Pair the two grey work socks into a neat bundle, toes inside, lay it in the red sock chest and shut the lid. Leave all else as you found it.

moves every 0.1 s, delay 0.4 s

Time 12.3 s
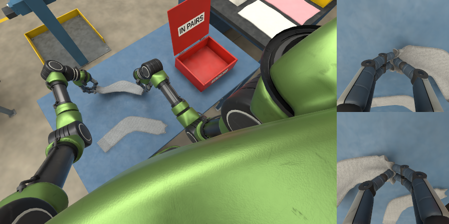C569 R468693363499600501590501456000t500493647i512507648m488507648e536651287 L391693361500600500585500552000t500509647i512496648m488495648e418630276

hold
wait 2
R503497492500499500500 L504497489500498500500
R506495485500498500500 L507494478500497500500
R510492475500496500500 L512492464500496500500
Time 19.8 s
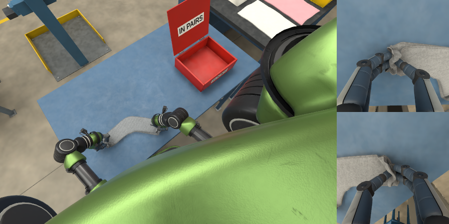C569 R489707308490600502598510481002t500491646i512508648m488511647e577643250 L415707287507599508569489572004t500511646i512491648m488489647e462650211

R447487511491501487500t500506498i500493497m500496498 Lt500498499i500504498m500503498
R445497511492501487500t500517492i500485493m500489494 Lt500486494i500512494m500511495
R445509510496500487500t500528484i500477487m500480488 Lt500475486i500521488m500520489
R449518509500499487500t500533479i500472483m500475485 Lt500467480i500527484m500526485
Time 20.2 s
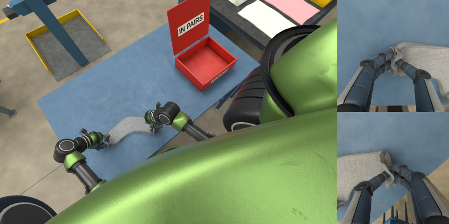C569 R482698310499600500598501481001t500488646i512505648m488506647e571647258 L415707287507599508569489572001t500512646i512495648m488493648e462650210

R457522507503499488500t500531480 L501503499
R467521505504499490500i500473484 Lt500469481
R479514502
Rm500476486
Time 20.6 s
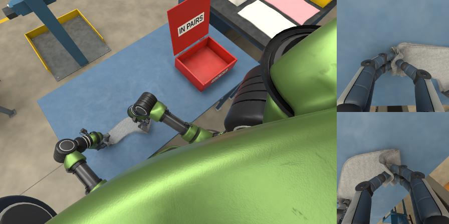C569 R466696313513599492597486481000t500490645i512504648m488504647e551652272 L415707286507599508569489572000t500512645i512496647m488495647e462650210

hold
hold
hold
R498500501498500502500t500529481i500474484m500477486
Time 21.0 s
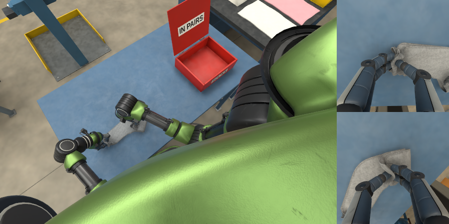C569 R455703315525597495595474482000t500491645i512504647m488504647e536651280 L415707286507599508569489572000t500511645i512497647m488496646e462650210

R496500501496501504500t500518489i500487491m500489492
R495500502494501506500t500493499i500512499m500512499
R494500502494502507500t500476501i500529500m500527501
R494500502494502507500t500471502i500530500m500531501
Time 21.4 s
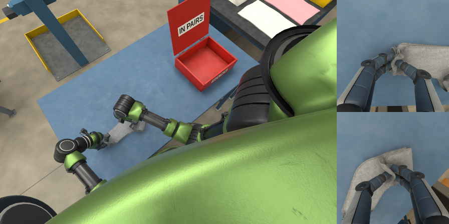C569 R454703315525597495595474481000t500491645i512504647m488504647e535651280 L415707286507599508569489572000t500510645i512497647m488496646e462650210

R493500502494502507500i500525500m500525501
R487500503493501507500t500490500i500512499m500512499
R480499504492501508500i500504500m500503500
R473496506491502510500
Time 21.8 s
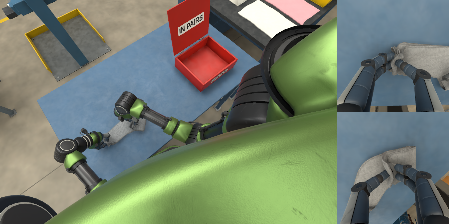C569 R452703315519598489596479482022t500479645i512518647m488518646e535651280 L415707286507599508569489572000t500510645i512497647m488496646e462650210

R471492506490502512500
R483480504494501514500
R500472500500500514500
R522474495507500511500
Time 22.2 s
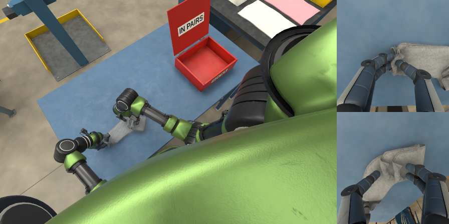C569 R446703316510597480597486481055t500463645i512536647m488535647e533651282 L415707286507599508569489572000t500510645i512497647m488496646e462650210

R538484490513500508500
R547493488516501505500
R549500488517501504500
R546508489515501503500
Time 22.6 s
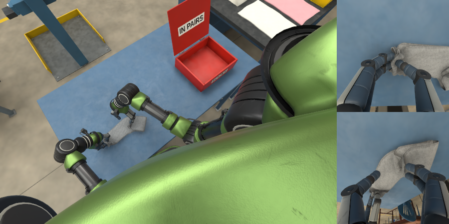C569 R444696317496597478598499481055t500463645i512536647m488535647e536651281 L416707286507599508569489572000t500510645i512497647m488496646e462650210

R539517491513501503500
R526525494509500502500
R513529497
R504528499
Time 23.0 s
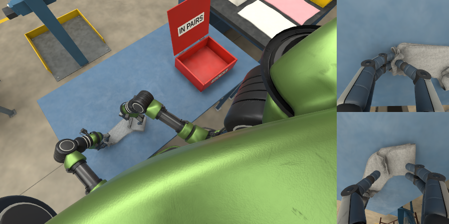C569 R456695315491599492598507481055t500463645i512536647m488535647e549652273 L415707286507599508569489572000t500510645i512497647m488496646e462650210

R500523500
hold
R499507499
hold
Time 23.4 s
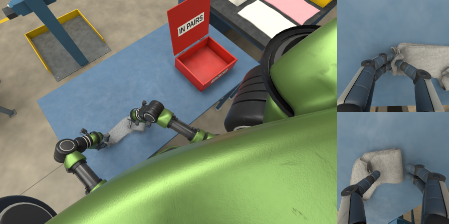C569 R464703313489599502598511481055t500463645i512536647m488535647e561650266 L415707287507599508569489572000t500510645i512497647m488496646e462650210

R500502499i500499500
hold
hold
R499502500t500505500i500495500m500495500
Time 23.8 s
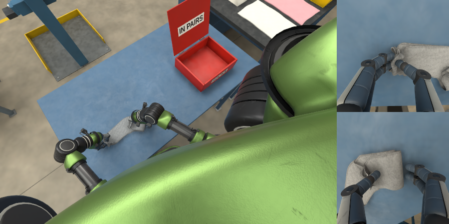C569 R463707313489599502598511481055t500464645i512536647m488535647e561650266 L415707287507599508569489572000t500510645i512497647m488496646e462650210

R498502500
R497502500i500495500
R497502500t500505500i500495500m500495500
R497502500t500505500i500495500m500495500
R497502500i500495500m500495500
R497502500t500505500i500495500m500495500
R497502500t500505500i500495500m500495500
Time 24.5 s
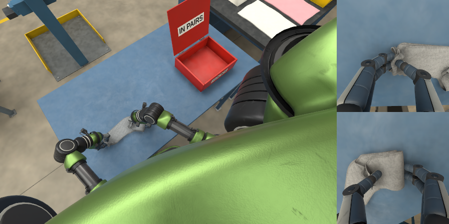C569 R463707313489599502598511481047t500468645i512531647m488531647e561650267 L415707287507599508569489572000t500510645i512497647m488496646e462650210

R497502500i500495500m500495500
R497502500t500505500i500495500m500495500
R497502500i500495500m500495500
R497503500t500504500i500495500m500495500
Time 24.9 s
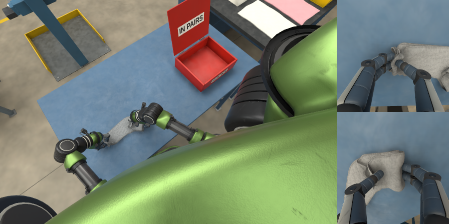C569 R462707313489599502598511481037t500472645i512526647m488526646e560650267 L415707287507599508569489572000t500510645i512497647m488496646e462650210

R498503500t500504500i500495500m500495500
R498503500t500504500i500495500m500495500
R498503500t500504500i500495500m500495500
R498503500t500504500i500495500m500495500
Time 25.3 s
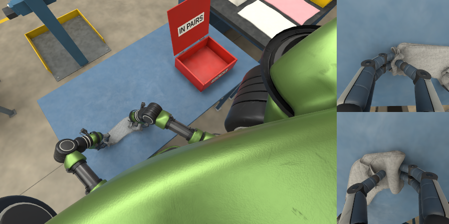C569 R461707314489599502598511481028t500476645i512521647m488521646e560651267 L415707287507599508569489572000t500510645i512497647m488496646e462650210

R498503500t500504501i500495500m500495500
R498503500i500494500m500495500
R498504500t500504501i500494500m500494500
R498504500t500499500i500494500m500494500
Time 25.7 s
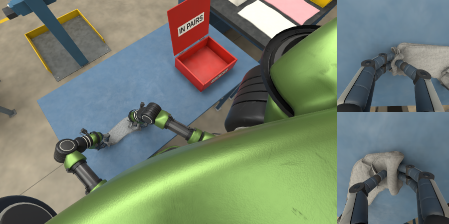C569 R460707314488599502598512481020t500480645i512516647m488517647e559651268 L415707287507599508569489572000t500510645i512497647m488496646e462650210

Ri500493499m500493499
R499503500500500498500i500492499m500493499
R497494500500497496500i500492499m500492499 L500501499501500499500
R495484500499494494500i500492499 L500500498503500497500
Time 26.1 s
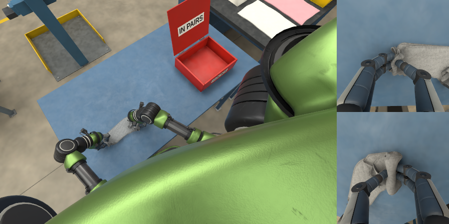C569 R459707314488599502597512481012t500483646i512512648m488512647e558651269 L415707287507599508569489572000t500510645i512497647m488496646e462650210

R490473500499489492500i500492499m500492499 L500498498505500494500
R486466500499485490500t500507498i500493497m500493497 L500497498507500493500
R485469499499481490500t500520492i500484492m500485492 L500496499506500494500
R485477499500479492500t500531484i500476485m500477486 L500496499506500495500
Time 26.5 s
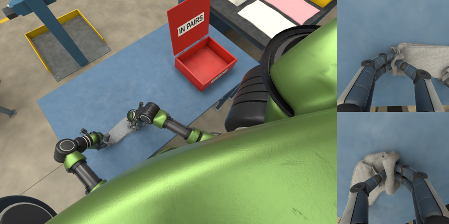C569 R458706314490599502598510482010t500480646i512507648m488507648e556651269 L415707287507599509569489572000t500510645i512497647m488496646e462650210

R486485498501477493500t500533482i500475484m500476485 L500497499505500496500
R485490497501477494500 L500497499504500496500
R484493497501476495500 L501498499504500496500
R483496496500476495500 L501498499504500496500
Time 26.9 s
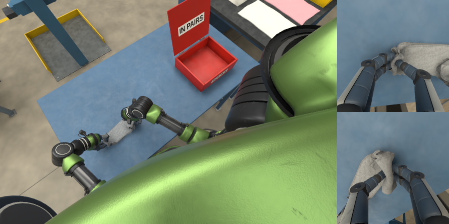C569 R455698314498600501600502495006t500481646i512503647m488503647e550652273 L415707286513598514568480571000t500510644i512497647m488496646e463650211

R483499495501476495500 L500499499504500496500
R482502494501476495500 L500498499504500497500
R482505492502476495500t500530484 L500498499503500497500
R481509491503476495500 L501498499503500497500
